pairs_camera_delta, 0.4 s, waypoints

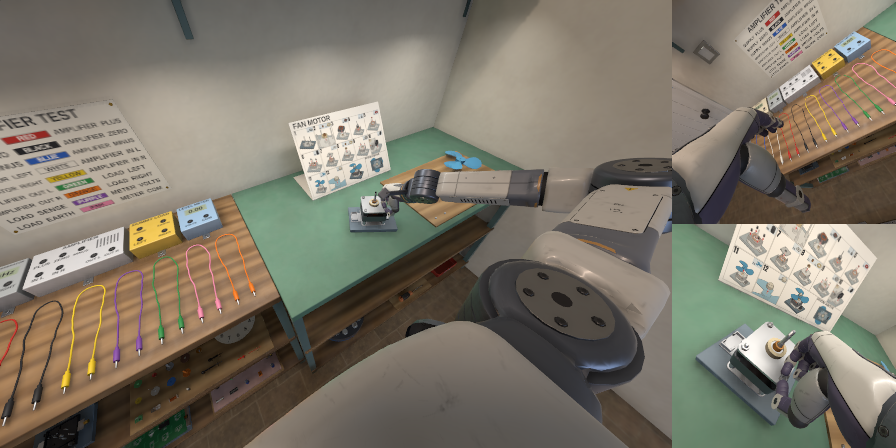R 170 -48 773, -8 63 77, -24 -76 60, 1, tips 18 33 106, 19 55 108, 7 44 74, -10 40 66, -21 40 59. L -518 191 131, 0 69 73, 59 59 -55, 96, tips 15 12 123, 21 -106 124, 4 -106 125, -13 -107 122, -28 -104 102. Base. Camera 612, 0 -69 -73

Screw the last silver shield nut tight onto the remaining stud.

R: position x=+2 y=+2 z=+0 rotation rx=-2.8 ry=+21.6 rz=+26.4 grip=-1 thumb thumb_x=+0 thumb_y=+4 thumb_z=-2 index index_x=+1 index_y=-4 index_z=-3 middle middle_x=+0 middle_y=+0 middle_z=-5 ring ring_x=+0 ring_y=+0 ring_z=-5 little little_x=+1 little_y=+0 little_z=-3 | L: position x=+0 y=+0 z=+0 | base forward=+0 left=-1 turn_left=+0.0
